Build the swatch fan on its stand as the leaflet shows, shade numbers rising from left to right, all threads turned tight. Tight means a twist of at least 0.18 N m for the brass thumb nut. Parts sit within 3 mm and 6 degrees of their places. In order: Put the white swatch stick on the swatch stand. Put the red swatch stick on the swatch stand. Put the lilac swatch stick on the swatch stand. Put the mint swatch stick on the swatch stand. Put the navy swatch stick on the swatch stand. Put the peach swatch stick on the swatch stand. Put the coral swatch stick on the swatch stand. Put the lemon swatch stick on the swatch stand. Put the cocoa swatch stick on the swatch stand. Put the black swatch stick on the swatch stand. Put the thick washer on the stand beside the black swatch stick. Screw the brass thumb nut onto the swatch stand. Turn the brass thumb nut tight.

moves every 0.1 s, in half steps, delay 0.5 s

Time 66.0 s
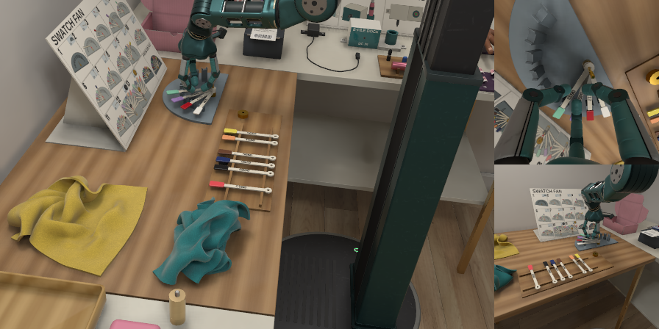C537 R483679575500600500533500406021t500481652i516509652m484509652e550603539

R555506387498518498500
R553508387498518500500
R553510387498518500500
R553510385496518500500
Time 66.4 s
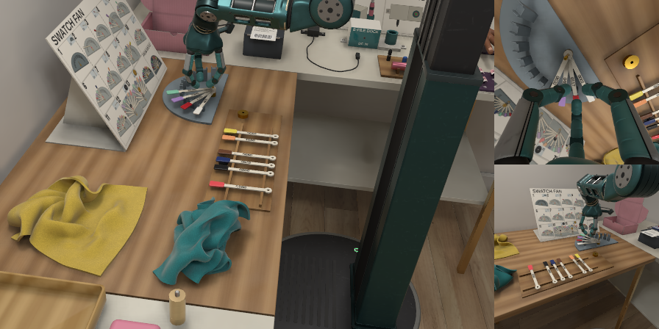C537 R490671561499600500526500404021t500481652i516509652m484509652e561605533

R553510387496518500500
R553514391496518498500
R550516398496520498500
R540520417498520498500
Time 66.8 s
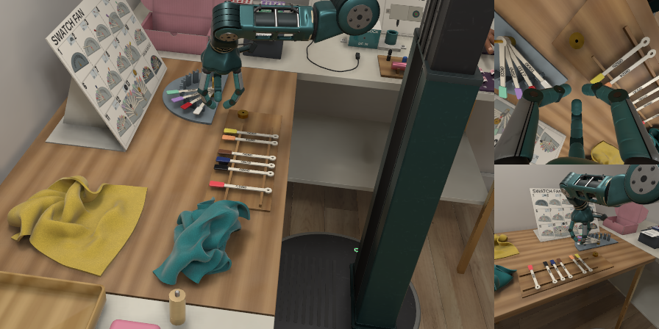C537 R500672540499600500515500401021t500481652i516509652m484509652e568605532

R528522438500518496500
R515524465500512496500
R507522487498506498500
R502512496
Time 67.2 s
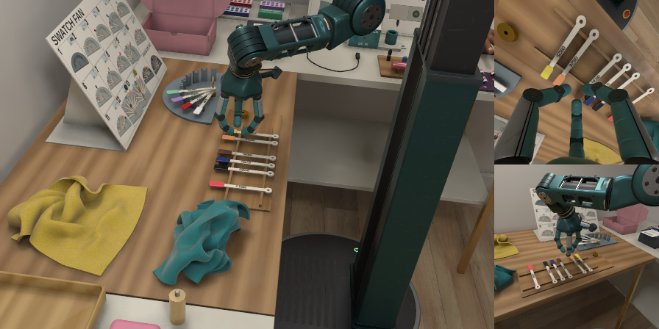C537 R513675513498600500500500400021t500481652i516509652m484509652e568605531

hold
hold
hold
hold
